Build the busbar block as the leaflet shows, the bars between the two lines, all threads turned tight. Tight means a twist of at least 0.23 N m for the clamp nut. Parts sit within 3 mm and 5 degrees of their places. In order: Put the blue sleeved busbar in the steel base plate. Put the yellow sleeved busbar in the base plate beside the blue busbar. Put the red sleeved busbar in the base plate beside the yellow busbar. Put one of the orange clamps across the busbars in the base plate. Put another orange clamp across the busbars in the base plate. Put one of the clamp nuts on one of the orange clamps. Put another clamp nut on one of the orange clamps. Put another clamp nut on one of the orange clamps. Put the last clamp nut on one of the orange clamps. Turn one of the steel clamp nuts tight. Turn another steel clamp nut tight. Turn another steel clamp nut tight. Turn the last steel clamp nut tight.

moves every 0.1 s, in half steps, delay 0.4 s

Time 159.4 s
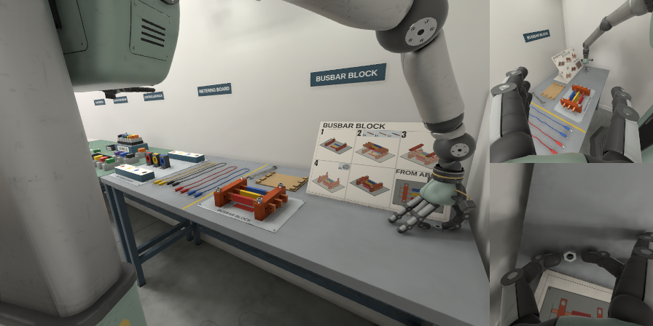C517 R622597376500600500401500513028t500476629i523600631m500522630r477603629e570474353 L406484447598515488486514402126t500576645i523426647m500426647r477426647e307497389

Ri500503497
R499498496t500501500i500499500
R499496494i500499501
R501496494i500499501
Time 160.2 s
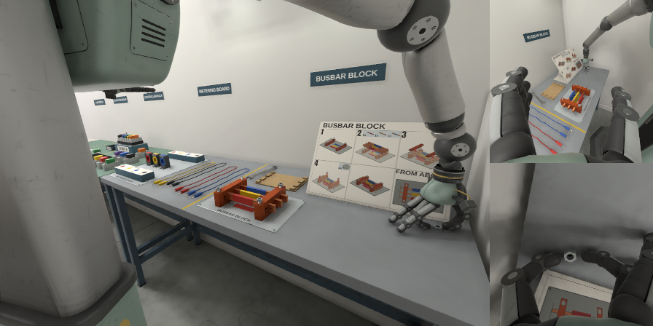C517 R623597375500600500401500513028t500477629i523603628m500522630r477603629e570473352 L406484447598515488486514402126t500576645i523426647m500426647r477426647e307497389

R500500498t500503500m500497500
Rt500504500m500495500
R498500499t500504500
Rt500504500m500495500
Rm500495500
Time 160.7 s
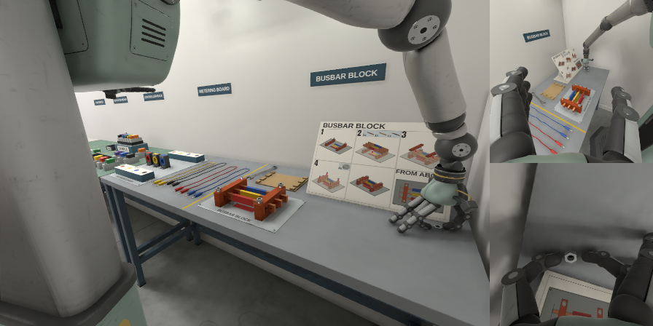C517 R623597375500600500401500513028t500477629i523603629m500522631r477603629e570473352 L406484447598515488486514402126t500576645i523426647m500426647r477426647e307497389

Rm500495500
Rt500503500m500495500
R496498499t500499500m500500501
R492482502502496500500t500501499i500499501m500497498r500498501
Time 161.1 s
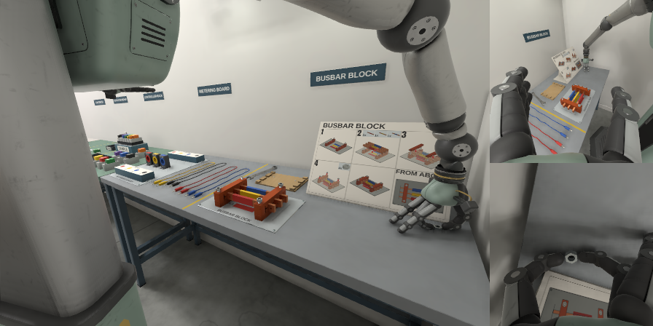C517 R623597375500600500401500513018t500481629i523603629m500517630r477603629e570474352 L406484447598515488486514402126t500576645i523426647m500426647r477426647e307497389

R483464508502490500500t500503498i500494505m500494497r500494505
R465448519500476500500t500505497m500491495r500494505
R442442533500462500500i500494505m500493496r500494505
R423444546500450500500t500506497i500494505m500492496r500494505
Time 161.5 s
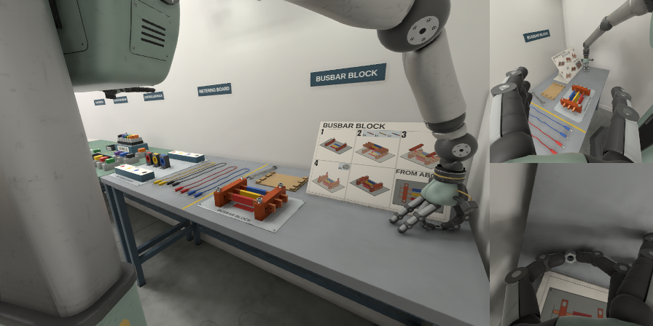C517 R622597375500600500401500512015t500482629i523603629m500514631r477603629e571472350 L406484447598515488486514402126t500576645i523426647m500426647r477426647e307497389

R408448553500440498500i500494505r500493505
R403454559500436498500t500506498i500493505r500493504
R401460559498434500500i500493505r500493504
R398466562498432500500i500496503r500493504
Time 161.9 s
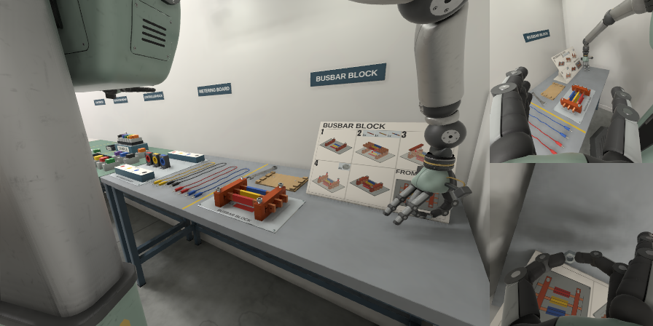C517 R613586381500600500400500491012t500482628i523597634m500512630r477596634e574460342 L406484447598515488486514402126t500576645i523426647m500426647r477426647e307497389

R398470562500432500500i500496502r500493504
R397474560500432500500i500499501r500493504
R397476560500434500500r500493503e499498548
R398478562500434500500i500498501r500494503
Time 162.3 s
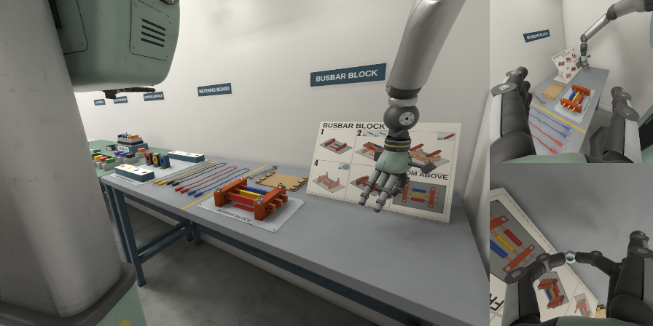C517 R592577394501600500417501445012t500483628i523589640m500512630r477588639e575456341 L406484447598515488486514402126t500576645i523426647m500426647r477426647e307497389

R398478562500432500500i500499500m500491496
R398482562500432500500
R398484562500432500500i500498501
R397486560498432500500i500496502
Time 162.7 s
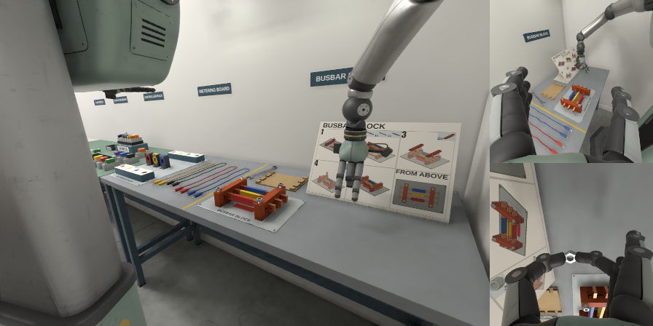C517 R570572407501600500454501411012t500483628i523588641m500512630r477580644e574455349 L406484447598515488486514402126t500576645i523426647m500426647r477426647e307497389

R397486560500432500500
R397488560500432500500e465502595
R397492560500432500500i500497501
R396494562500432500500
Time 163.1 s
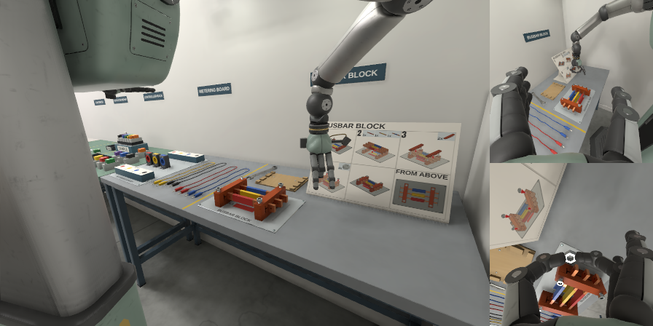C517 R548568421501600500506500400012t500483628i523586642m500512630r477577645e571457366 L406484447598515488486514402126t500576645i523426647m500426647r477426647e307497389

R397498560500432500500i500497501
R398500562500432500500i500497501
R399506559500432500500
R399514559502432500500
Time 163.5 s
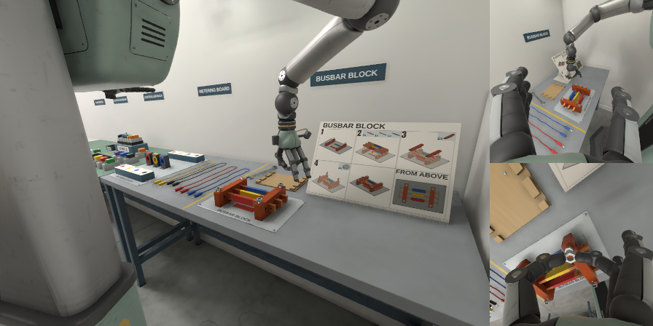C517 R525566435500600500555500417012t500483628i523581644m500512630r477577645e562458386 L406484447598515488486514402126t500576645i523426647m500426647r477426647e307497389

R408524555502438500500
R430536542500452500500
R455542525500468500500
R480534511
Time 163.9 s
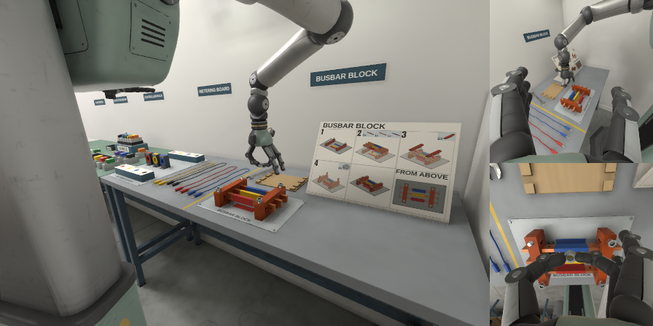C517 R503568448500600500589500455012t500483628i523578645m500512630r477577645e546460405 L406484447598515488486514402126t500576645i523426647m500426647r477426647e306497389

R496518501502496500500
R503506497
hold
hold
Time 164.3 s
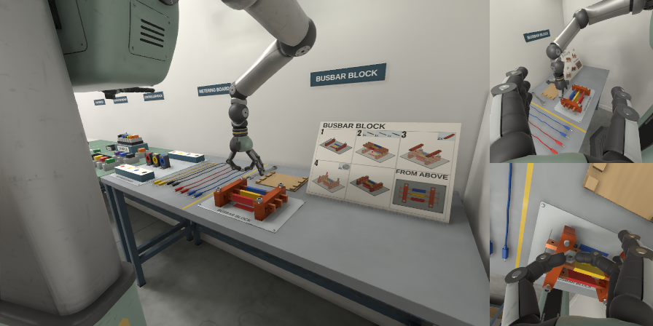C517 R489576457500600500599499486012t500483628i523578645m500512630r477577645e534465414 L406484448598514488486514402126t500576645i523426647m500426647r477426647e307497389

hold
hold
hold
hold
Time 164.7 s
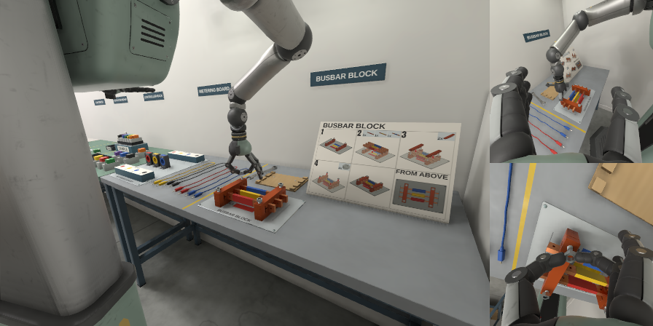C517 R489577457501600500599499487012t500483628i523578645m500512630r477577645e534465414 L406484447598515488486514402126t500576645i523426647m500426647r477426647e307497389

hold
hold
R503500495
hold
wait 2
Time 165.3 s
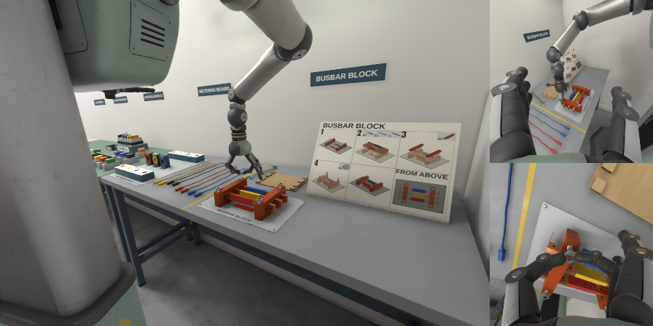C517 R489577457501600500599499487012t500483628i523578645m500512630r477577645e534465414 L406484447598515488486514402126t500576645i523426647m500426647r477426647e307497389

R501502498
R500506498500500502500
R500508498
R501510498500502500500
R500510498
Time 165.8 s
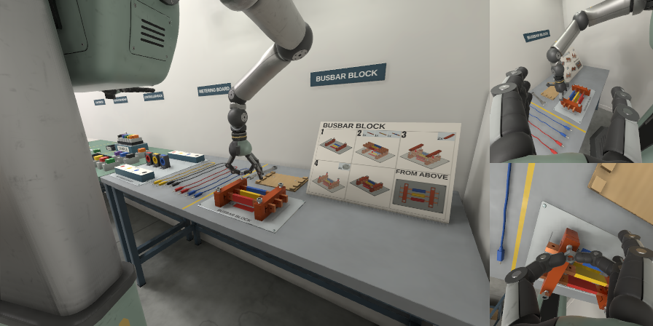C517 R489578457501600500599499487012t500483628i523578645m500512630r477577645e534465413 L406484447598515488486514402126t500576645i523426647m500426647r477426647e307497389

R500510498
R501510498500500502500
R501498498500500500500
Rm500490494
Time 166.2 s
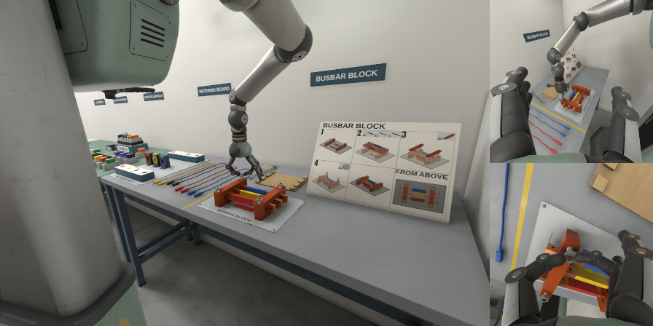C517 R489580457500600500599500486012t500483628i523578645m500512630r477577645e533467413 L406484447598515488486514402126t500576645i523426647m500426647r477426647e307497389

hold
hold
hold
hold
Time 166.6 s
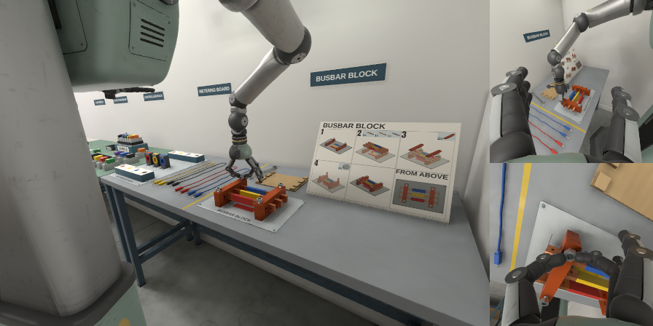C517 R489581457500600500599500486011t500483628i523578645m500512630r477577645e533467414 L406484447598515488486514402126t500576645i523426647m500426647r477426647e307497389

R502500500500510502500
R502500500500522502500
R501502496500546500500
R501502494500572500500
R501502494500588500500
R501504494498592500500
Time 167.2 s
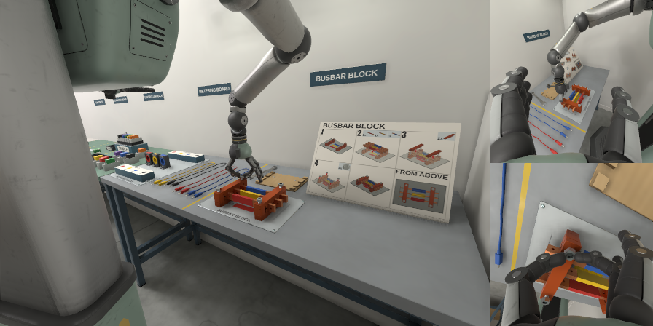C517 R489581457500600500598500481011t500483628i523578645m500512630r477577645e533468413 L406484447598515488486514402126t500576645i523426647m500426647r477426647e307497389

R501504496499586502500
R503502495500578500500
R503502495500548500500
hold
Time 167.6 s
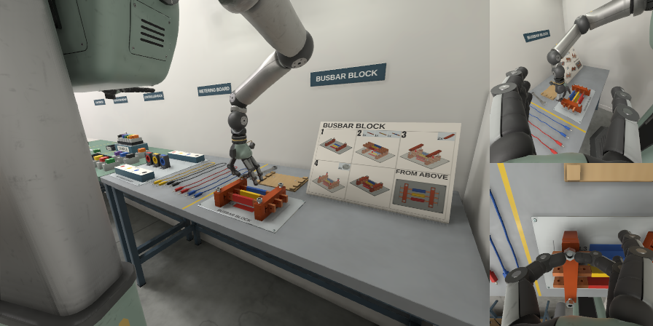C517 R489581457500600500574500433011t500483628i523578645m500512630r477577645e534473411 L406484448598515488486514402126t500576645i523426647m500426647r477426647e307497389

hold
hold
hold
R501498498500500500500
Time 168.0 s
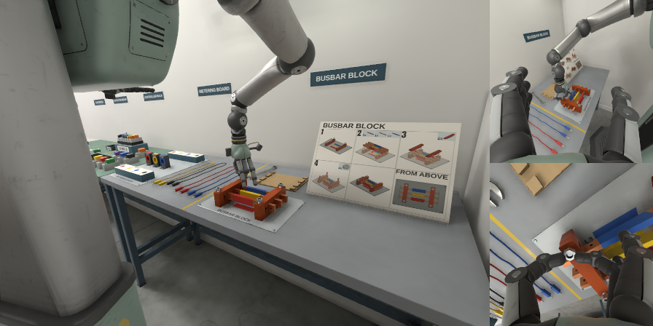C517 R488581457499600500537501407011t500483628i523578645m500512630r477577645e535476409 L406484447598514488486514402126t500576645i523426647m500426647r477426647e307497389

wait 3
R501500498t500504499m500495498
R503502497t500501500m500499500
R505502495t500499500m500501500
hold
Rt500498500m500502500
Rm500502500
R501502496t500495500m500504500
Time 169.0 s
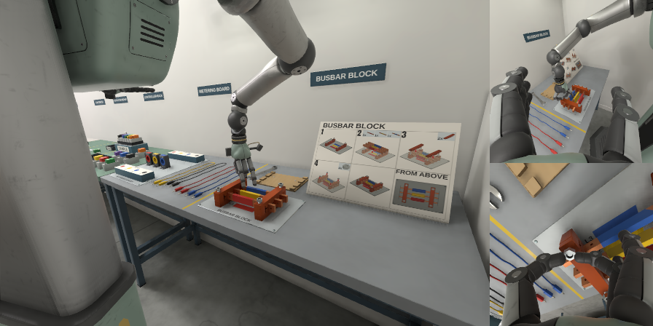C517 R488581457499600501537501407011t500482629i523578645m500512630r477577645e535476409 L406484447598514488486514402126t500576645i523426647m500426647r477426647e307497389

Rt500494500i500511494m500507500r500511494
Rt500494500i500517491r500516491
R501498498500500500500i500515491r500519489
Rt500500501i500512492m500502501r500516489
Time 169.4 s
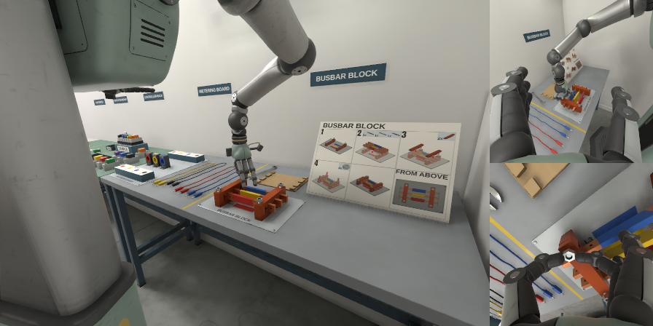C517 R489581456500600500537500407018t500479629i523578645m500515630r477577645e535476409 L406484447598515488486514402126t500576645i523426647m500426647r477426647e307497389

Rt500502501i500510492r500511492
Ri500508494
Rt500502500i500506495
R500496498r500501499
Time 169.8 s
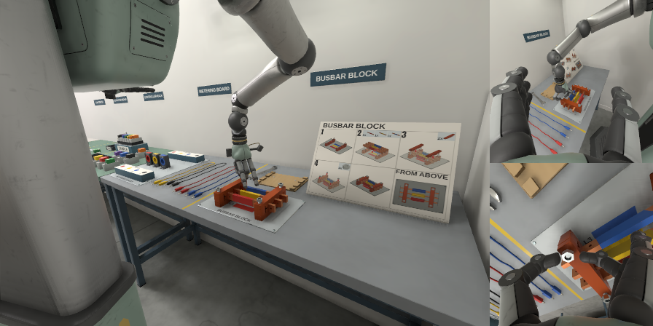C517 R489581456500600500537500407027t500475628i523593636m500520630r477596635e535476409 L406484447598515488486514402126t500576645i523426647m500426647r477426647e307497389

R500492498
R501480498
R501460498r500502498
R501444498
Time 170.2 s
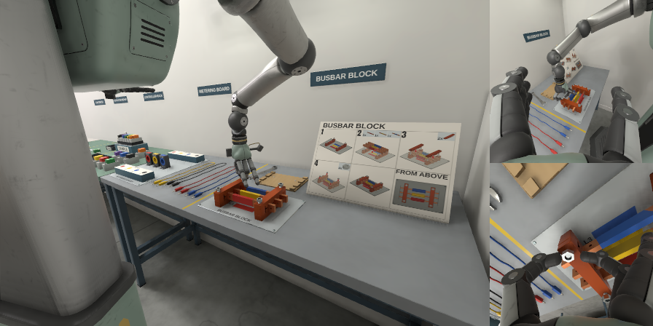C517 R489581456500600500537500407025t500477629i523602630m500520631r477602630e535476409 L406484447598515488486514402126t500576645i523426647m500426647r477426647e307497389

R501442498
R501454498e508468506
R501476498e500478508
hold
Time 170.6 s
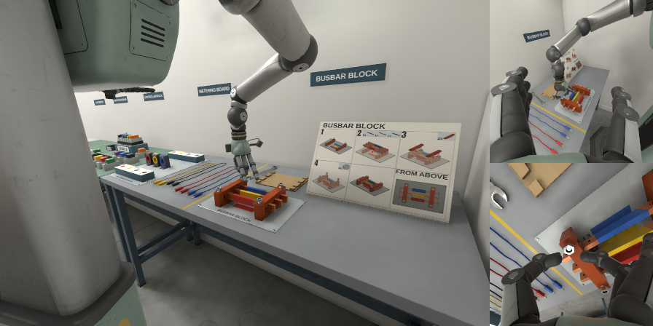C517 R489572456500600500537500407025t500477629i523602629m500520631r477601631e537472409 L406484447598515488486514402126t500576645i523426647m500426647r477426647e307497389

hold
hold
B500500493
R501498496 B500499479
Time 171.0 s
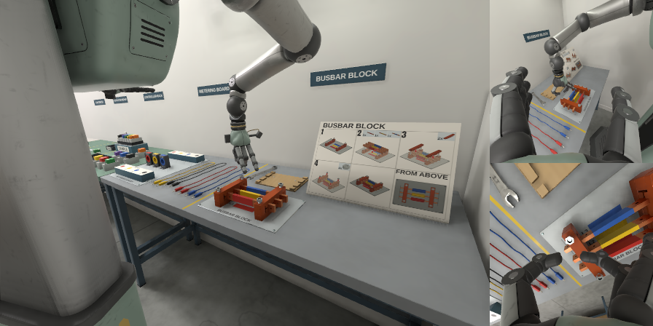C517 R489567457500600500537500407025t500477629i523602629m500520631r477601631e538468410 L406484447598514488486514402126t500576645i523426647m500426647r477426647e307497389

B500499463
B500499449
B500498439
B501498433
B501498432
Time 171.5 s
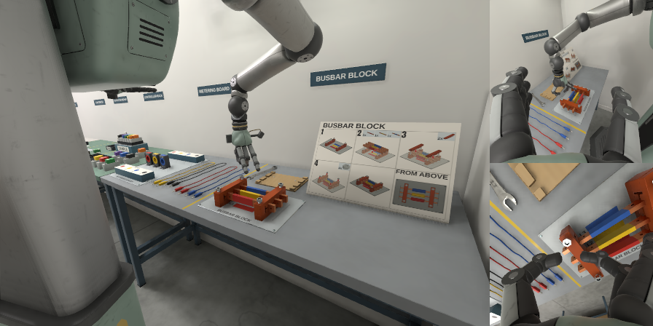C517 R493567454500600500533500406025t500477629i523602629m500520631r477601631e542468403 L410484448598514484482514403126t500576645i523426647m500426647r477426647e310497396

B500498438
B500498446
B500499459
B500499474
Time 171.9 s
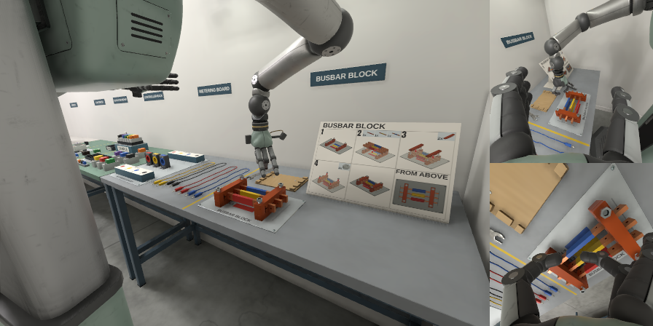C517 R515568439500600500515500401025t500477629i523602629m500520631r477601631e553468379 L432484449593515466464514408126t500576645i523426647m500426647r477426647e324497418

hold
hold
hold
hold
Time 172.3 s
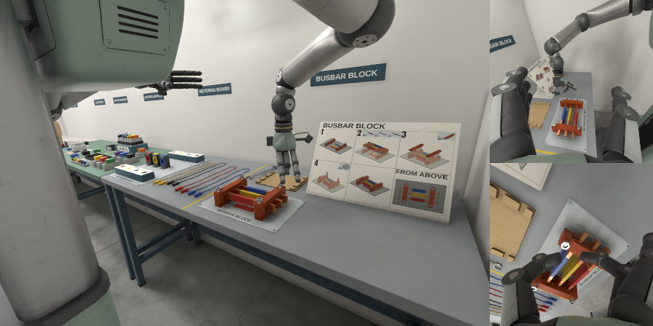C517 R529567425499600500500500400025t500477629i523602629m500520631r477601631e558468362 L449484447587515452450514414126t500576645i523426647m500426647r477426647e335497430

hold
hold
Li500499500r500499500
Li500494497r500494497
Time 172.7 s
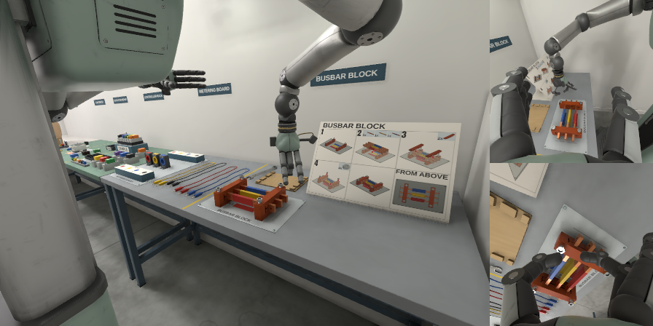C517 R529567424500600500500500400025t500477629i523602629m500520631r477601631e558468362 L449484447586514452450514415126t500576645i523426647m500426647r477426647e335497430

Li500484492r500484492
Li500480489r500480489
hold
Li500487491r500487491
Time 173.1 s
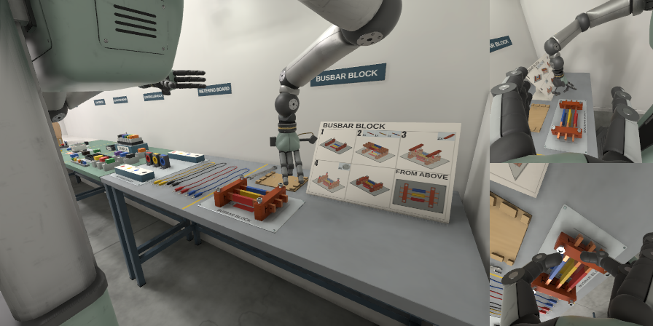C517 R529567424500600500500500400025t500477629i523602629m500520631r477601631e558468362 L449484447586515452450514415126t500576645i523425646m500426647r477425646e335497430

Li500490492r500490492
hold
hold
R484490485500476500500t500499500m500501500e502474510 L506500499509508510500t500497500m500503500
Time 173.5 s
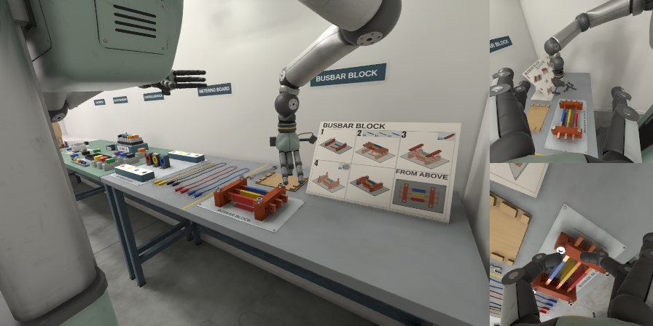C517 R529567424500600500500500400025t500477629i523602629m500520631r477601631e558468362 L449484447586515452450514415126t500576645i523406636m500426647r477406636e335497430

R471484474498454499500e503464512 L513502501515518519500t500494500m500506500
R466490469496444499500 L515504503520520522500t500491500m500509500
R463500468496442499500 L515508503520520522500t500490500m500510500e513412579
R463500468497442497500 L515510501520520522500t500490500m500511500e516410572
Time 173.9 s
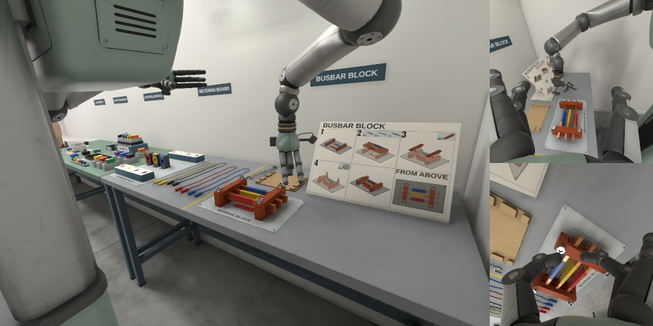C517 R529567424500600500502500400025t500477629i523602629m500520631r477601631e558466363 L449484447586515451449514415126t500576645i523398630m500426647r477398630e335495433

R465502467497444497500 L513512501519518520500t500491500m500511500e532434564
R466506469495446497500 L513512501521518518500m500511500
R469506473498450499500 L515512501520518516500t500494500m500511500
R468506471498448499500 L515514501520520516500t500494499m500511499
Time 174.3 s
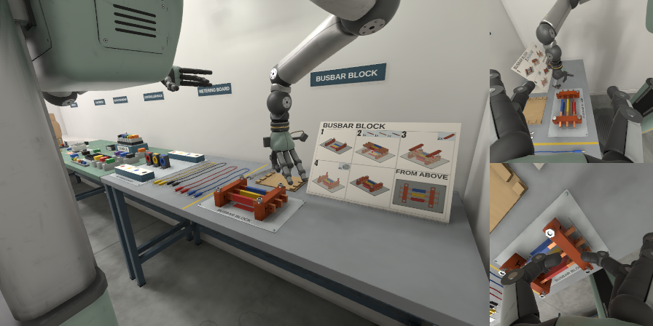C517 R521566418501600498543498410027t500477629i523602629m500521631r477601631e558462365 L452486448573536442434516426111t500566645i523398630m500437647r477398630e338476450

R466510469497446497500 L518516500522522515500t500493499m500511495e567474547
R466512469499446496500 L518516500524522515500t500492499m500512491e555442546
R464514470499446496500 L518518500526524514500t500492500m500511487e552430543
R468518471499452496500 L518522500526526514500t500491498m500511488e559428541
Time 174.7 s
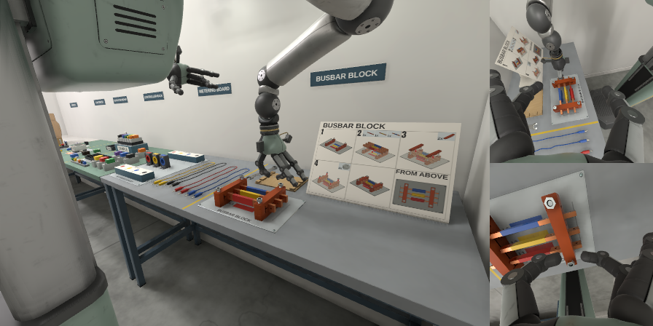C517 R514567411504600497575495434027t500476629i523602629m500521631r477601631e556462367 L455490449559553440423516438090t500558646i523398630m500450647r477398630e350472461

R471524474499456496500 L521524501530530515500t500491495m500510492e568428535
R481524480500468498500 L525530502534534514500t500490492m500510496e580426532
R491518490500486500500 L529536501536538512500t500491489m500510499e586434524
R499510496500496500500 L531542501537542509500t500490488m500505500e589434519
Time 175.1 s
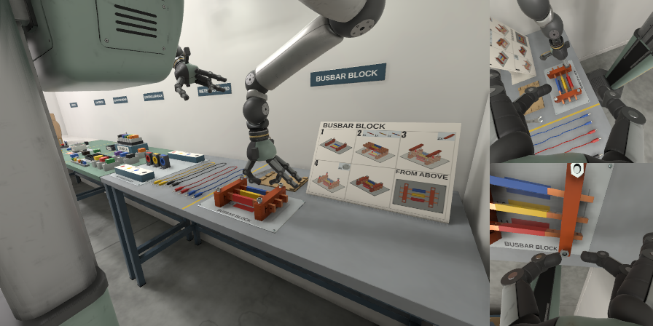C517 R506570405508600498595492470027t500476629i523602629m500521631r477601631e553463371 L459495450542569442412517456067t500550645i523398630m500465636r477398630e362459470

L531546501537542508500t500490491m500505500e587440512
L532550503536544504500t500491495m500503500e585440504
L532556503534548498500t500493498e582446497
L532562505532550494500t500494500e571472497
